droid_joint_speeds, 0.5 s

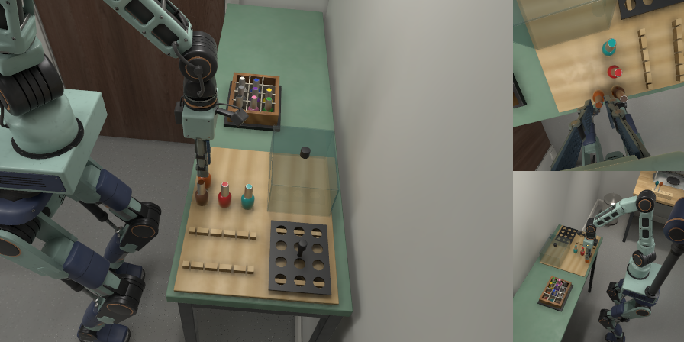R joints 40 13 39 129 -12 42 7, 381 -23 85, 0 0 -100, 0 -100 0, 27. Torso joints 333. Camera 482 -634 779, 2 65 -76, 100 5 7

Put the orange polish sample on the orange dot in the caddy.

[-0.01, 0.01, -0.01, 0.01, -0.01, -0.02, 0.01, 1.00, 0.000]
